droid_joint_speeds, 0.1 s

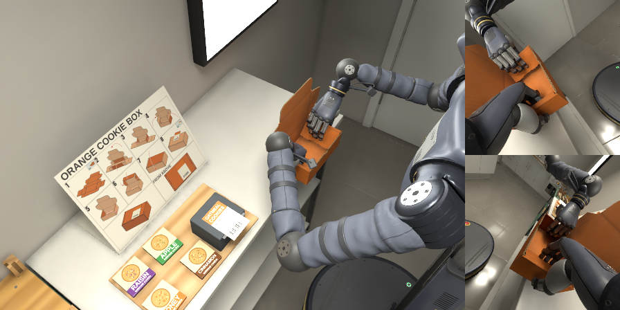R joints 8 38 -12 103 79 -83 -66, 419 -217 896, 1 11 -99, 9 99 11, 43, tips 15 18 125, 21 75 126, 4 75 126, -12 74 121, -27 76 109. L joints 39 17 -58 91 62 -74 -40, 438 -27 877, 1 9 -100, 9 99 9, 4, tips 15 -39 122, 22 -57 123, 4 -58 123, -13 -58 120, -27 -59 109. Torso joints 792. Base. Camera 156 757 1962, 35 -53 -78, -85 -53 -2

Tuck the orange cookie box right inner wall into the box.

[0.09, 0.00, -0.22, 0.03, -0.36, -0.03, 0.18, 0.65, 0.000, 0.029, -0.001, 0.000, -0.015, 0.000, 0.000, 0.000, 0.000, 0.000, 0.000, 0.000, 0.000, 0.000, 0.000, 0.00, 0.00, 0.00, 0.00, 0.00, 0.00, 0.01, 1.00, 0.000, 0.000, 0.000, 0.000, 0.000, 0.000, 0.000, 0.000, 0.000, 0.000, 0.000, 0.000, 0.000, 0.000, 0.000, 0.000, 0.000, 0.000, 0.00]
